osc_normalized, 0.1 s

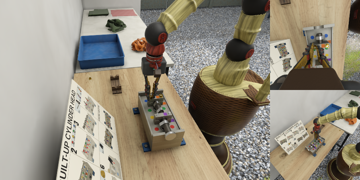R 538 144 160, 0 0 -100, -100 7 0, 12. Base. Camera 722 709 659, -15 -76 -63, -98 18 1

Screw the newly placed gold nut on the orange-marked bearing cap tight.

[0.000, 0.000, 0.000, 0.000, 0.000, -0.327, 0.99, 0.000, 0.000, 0.000]
